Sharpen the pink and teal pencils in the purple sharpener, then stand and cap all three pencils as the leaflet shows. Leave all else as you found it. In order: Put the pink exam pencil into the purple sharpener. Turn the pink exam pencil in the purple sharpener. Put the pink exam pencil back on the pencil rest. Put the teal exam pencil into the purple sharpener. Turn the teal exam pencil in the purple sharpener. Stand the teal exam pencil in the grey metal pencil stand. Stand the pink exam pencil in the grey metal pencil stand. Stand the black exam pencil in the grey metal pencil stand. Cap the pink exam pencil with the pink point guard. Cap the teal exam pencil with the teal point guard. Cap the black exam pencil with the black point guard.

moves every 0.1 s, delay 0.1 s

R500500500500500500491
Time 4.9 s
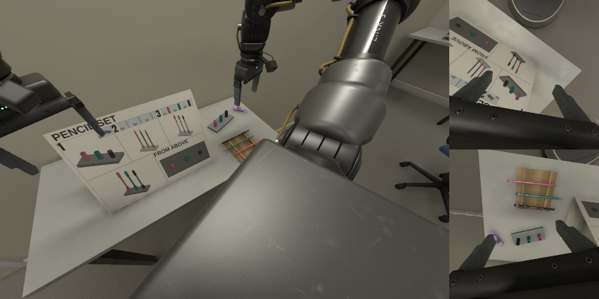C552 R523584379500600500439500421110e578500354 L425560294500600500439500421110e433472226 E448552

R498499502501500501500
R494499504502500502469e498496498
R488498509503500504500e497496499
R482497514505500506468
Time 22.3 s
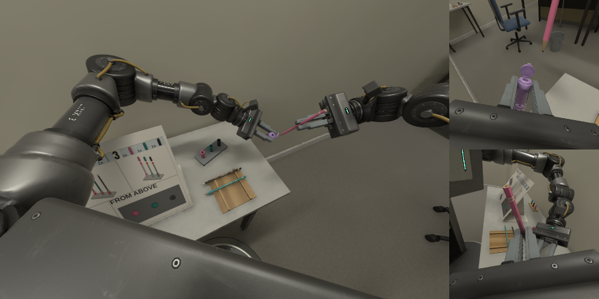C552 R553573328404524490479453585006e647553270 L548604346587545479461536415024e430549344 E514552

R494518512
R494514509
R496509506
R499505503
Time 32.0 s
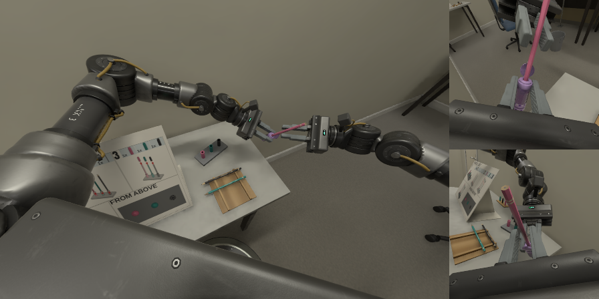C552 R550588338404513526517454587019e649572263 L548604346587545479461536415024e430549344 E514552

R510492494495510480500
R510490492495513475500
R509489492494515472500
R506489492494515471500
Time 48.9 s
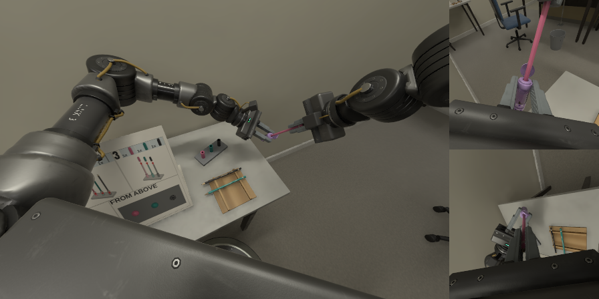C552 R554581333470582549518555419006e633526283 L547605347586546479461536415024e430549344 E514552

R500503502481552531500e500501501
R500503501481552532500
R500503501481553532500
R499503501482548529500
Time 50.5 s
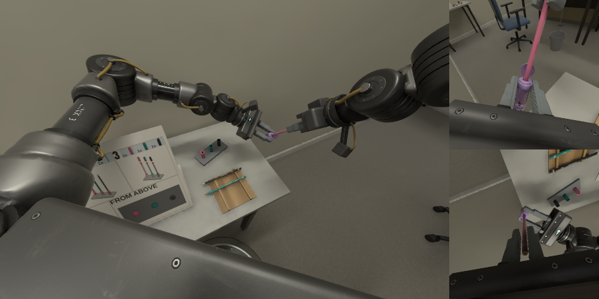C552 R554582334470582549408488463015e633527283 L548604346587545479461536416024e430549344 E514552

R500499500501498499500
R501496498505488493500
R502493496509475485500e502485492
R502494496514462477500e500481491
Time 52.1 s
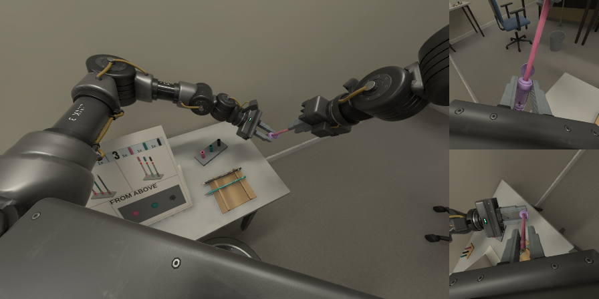C552 R555580333470582549593537495015e633522281 L548604346587545479461536415024e430549344 E514552

R500500500519448468500
R500500500519448469500
R500500500519448469500e500497498
R500500500519448468500
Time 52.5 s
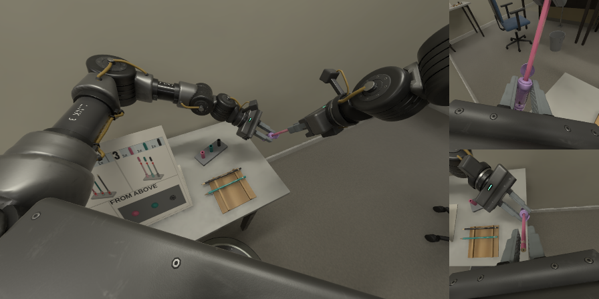C552 R555580333470582549576490564015e633521281 L548604346587545479461536415024e430549344 E514552

R500500499519448468500
R499500499519448469500
R500500500519448469500
R500500500519448469500e500499499
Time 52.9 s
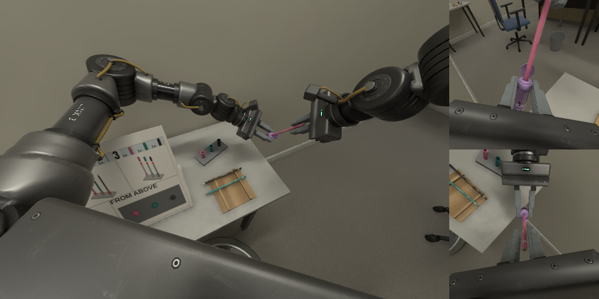C552 R555580333470582549505450586015e633520280 L548604346587545479461536415024e430549344 E514552

R500500500518449469500
R500499500516456473500
R500499500513465479485
R500500500507480488500
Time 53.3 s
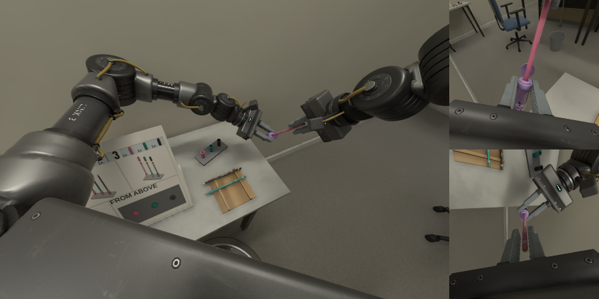C552 R555580333470582549436444553015e633520280 L548604346587545479461536415024e430549344 E514552

R500500499503491495500
hold
R500500500
hold
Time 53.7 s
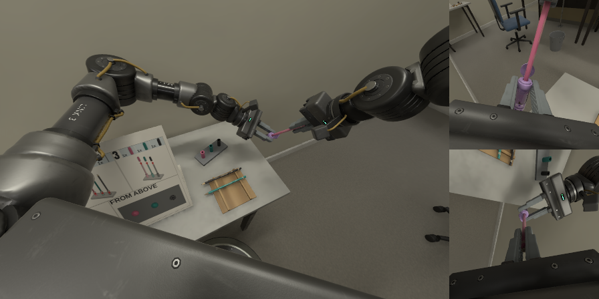C552 R555580333470582549426447542006e633521280 L548604346587545479461536415024e430549344 E514552

R500501500499502501500
R499503501495512507500
R498505503491525514500e497500504
R498506503486538522500e497500504
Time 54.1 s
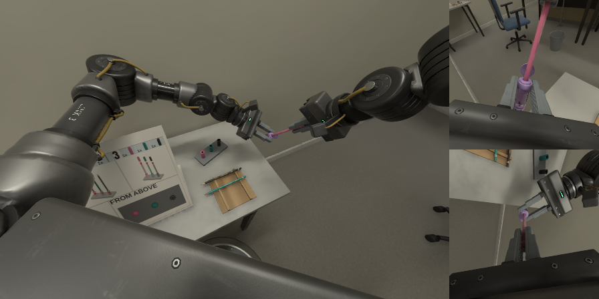C552 R554580333469582549434445551006e633521280 L548604346587545479461536415024e430549344 E514552

R498505503483547528500e497502504
R499505502481551531500e499504503
R499504502481552532500
R499504502481553532500
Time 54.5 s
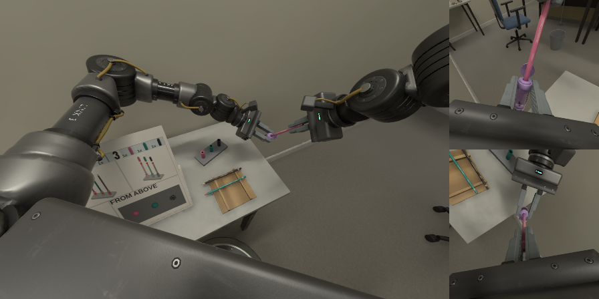C552 R554581334469582549500448586006e633521281 L547605347586546479461536415024e430549344 E514552

R499503501480553531500
R499503502480553532500
R499503502481553531500e500502502
R499504501481553532500
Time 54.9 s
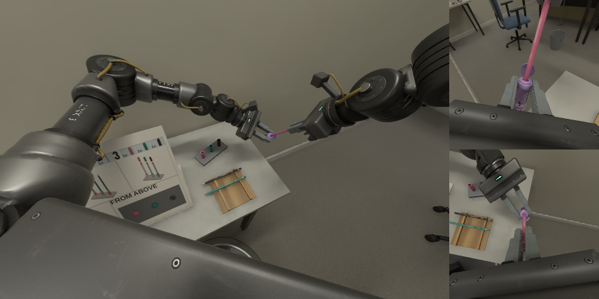C552 R554581334469582549573487567006e633522282 L547605347586546479461536415024e430549344 E514552

R499503501481553531500
R499503502481553532500
R499503502481553531500e500501502
R500504502481553531500
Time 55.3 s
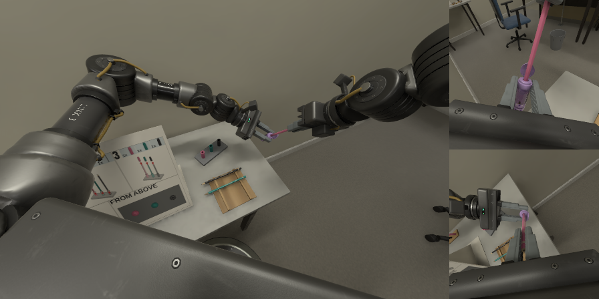C552 R554581334469582549594535501006e633523282 L547605347586546479461536415024e430549344 E514552

R500503502481553532500
R500503501481553532500
R500503501481553531500e498501503
R499504502480553531500
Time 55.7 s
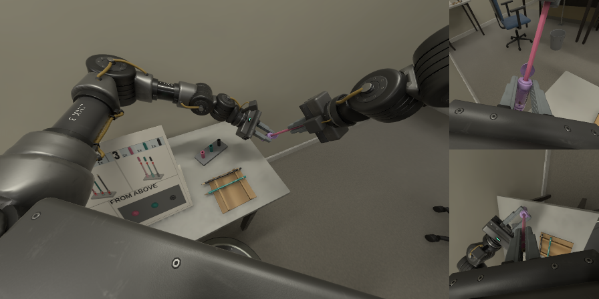C552 R554581333469581549547558433006e633524282 L547605347586546479461536415024e430549344 E514552

R499503502480553531500
R499504502480553532500e498502502
R500504501481553532500
R500503501481553531500
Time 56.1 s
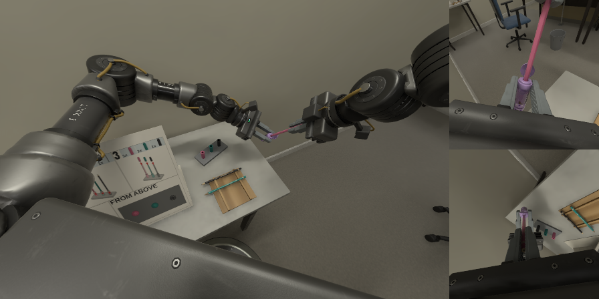C552 R554581334469582549467539414006e633524282 L547605347586546479461536415024e430549344 E514552

R499503501481552531500
R499503502483545527500
R499503502487535521500
R500503502492521512500
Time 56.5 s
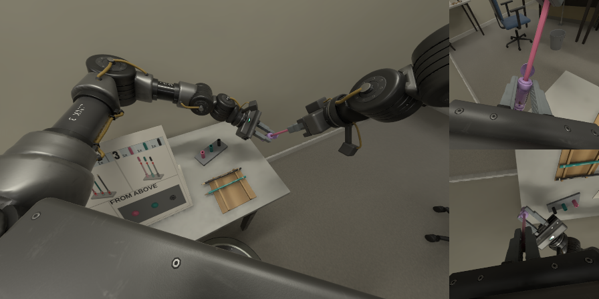C552 R554581334470582549413497450006e633524282 L547605347586546479461536415024e430549344 E514552

R500504501497509505500
hold
hold
hold
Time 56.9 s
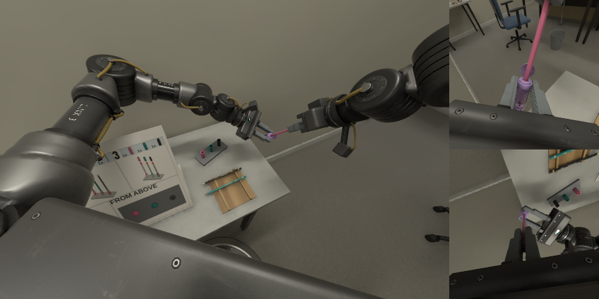C552 R554581334469582549408489462006e633525282 L547605347586546479461536415024e430549344 E514552

R499503502500501500510
R499503502500501500509
hold
hold
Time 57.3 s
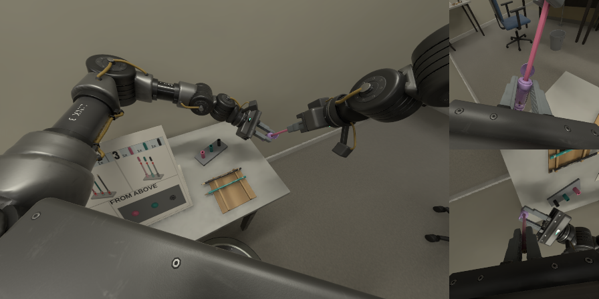C552 R554581334470582549408488462015e633525282 L548604346587545479461536416024e430549344 E514552

hold
hold
R501497498502493496500
R502494496506482489500e502492495
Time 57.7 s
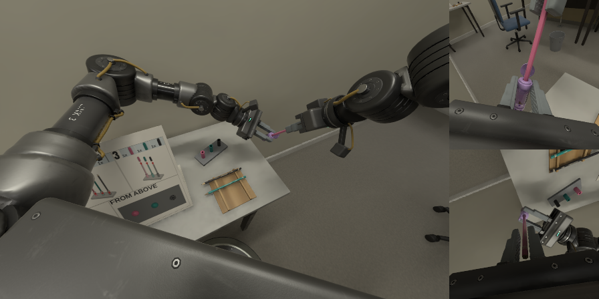C552 R554582334470582549408489462015e633525283 L548604346587545479461536415024e430549344 E514552

R503493495512469481500e502491494
R502496497516458474500e501494496
R500498499518451470500e501496498
R500500500518449469500
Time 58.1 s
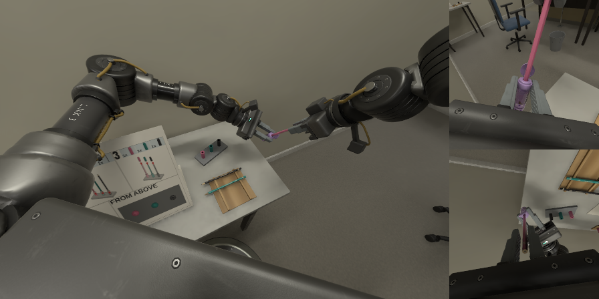C552 R555580333470582549436521426015e633523281 L548604346587545479461536415024e430549344 E514552

R500500500519448469500
R500500500519448469500
R500500500519448469500
R499500500519448468500
